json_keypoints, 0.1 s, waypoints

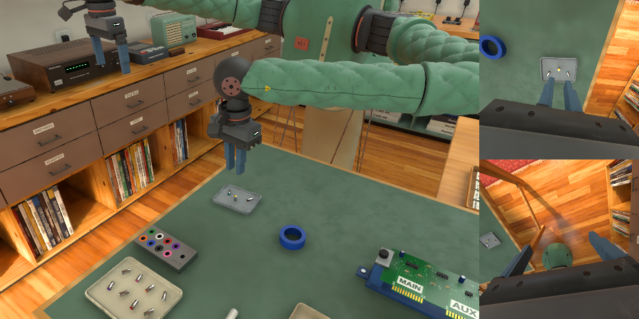R 823 -218 274, 0 0 -100, 0 -100 0, 110. L 789 182 108, 0 0 -100, 0 -100 0, 20. Camera 1268 606 538, -64 -55 -54, -65 76 0
{"right": {"points": [823.2, -218.2, 393.7, 822.9, -153.4, 273.6, 822.9, -283.4, 273.8]}, "left": {"points": [788.9, 182.7, 227.7, 788.7, 162.6, 107.8, 788.6, 202.4, 107.7]}}

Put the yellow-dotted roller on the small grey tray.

{"done": true}
